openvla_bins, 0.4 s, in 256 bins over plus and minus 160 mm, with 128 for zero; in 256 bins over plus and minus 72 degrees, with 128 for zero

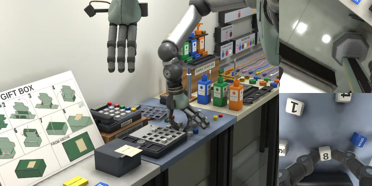R 167 139 1858, 16 95 26, 91 -4 -42, 15, tips 0 -17 145, 23 103 129, 0 16 147, -23 102 129. L -30 -86 1130, 4 95 31, 16 -31 94, 126, tips 0 76 145, 23 -74 147, 0 -74 147, -23 -74 147. Base. Camera 743, -3 -95 -31

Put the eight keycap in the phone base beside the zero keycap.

125 113 121 128 124 127 0 128 129 127 128 124 131 128 126 127 128 124 131 128 128 128 128 128 128 255 128 128 128 128 128 128 128 128 128 128 128 128 128 128 128
